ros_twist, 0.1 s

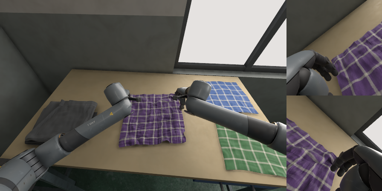R 634 -152 822, 0 -1 -100, 99 12 0, 54, tips 16 12 124, 27 82 124, 6 82 125, -16 82 121. L 594 139 823, 0 0 -100, -99 -12 0, 54, tips 16 -12 124, 27 -82 125, 6 -82 125, -16 -82 121. Base. Head 5 45. Camera 150 7 1363, 69 6 -72, 9 -100 0

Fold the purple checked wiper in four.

right_twist: {linear: {x: -0.087, y: 0.016, z: -0.067}, angular: {x: -0.02, y: 0.06, z: 0.15}}
right_gripper: {position: 0.054}
right_thumb: {thumb_x: 0.000, thumb_y: 0.000, thumb_z: 0.000}
right_index: {index_x: 0.000, index_y: 0.000, index_z: 0.000}
right_middle: {middle_x: 0.000, middle_y: 0.000, middle_z: 0.000}
right_ring: {ring_x: 0.000, ring_y: 0.000, ring_z: 0.000}
left_twist: {linear: {x: -0.094, y: -0.008, z: -0.062}, angular: {x: 0.01, y: -0.02, z: 0.12}}
left_gripper: {position: 0.054}
left_thumb: {thumb_x: 0.000, thumb_y: 0.000, thumb_z: 0.000}
left_index: {index_x: 0.000, index_y: 0.000, index_z: 0.000}
left_middle: {middle_x: 0.000, middle_y: 0.000, middle_z: 0.000}
left_ring: {ring_x: 0.000, ring_y: 0.000, ring_z: 0.000}
cmd_vel: {linear: {x: 0.000, y: 0.000}, angular: {z: 0.00}}
head: {pan: 0.00, tilt: 0.00}
